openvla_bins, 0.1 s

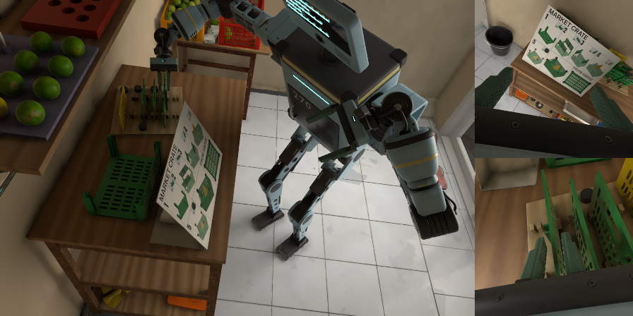R -308 -297 1551, 2 100 1, -99 2 -14, 22. L 213 -51 979, -85 37 38, -19 -88 43, 110. Base. Camera 1145, 10 -63 -77

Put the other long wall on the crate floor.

128 128 128 128 128 128 1 128 128 128 128 128 128 255 128 128 128
